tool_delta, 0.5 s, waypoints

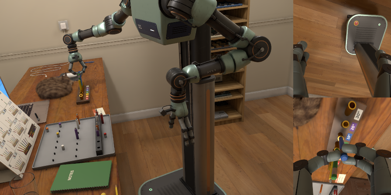R -495 548 1723, 10 98 -16, 86 -1 52, 0, tips 0 -10 128, 12 8 131, -12 6 130. L 80 588 960, 0 100 0, -40 0 92, 126, tips 0 75 145, 12 -74 147, -12 -74 147. Base. Camera 1429, -4 40 92, 100 9 0

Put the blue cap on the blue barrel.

R501500519505502499521t500491501i500511500m500513501 L500500500
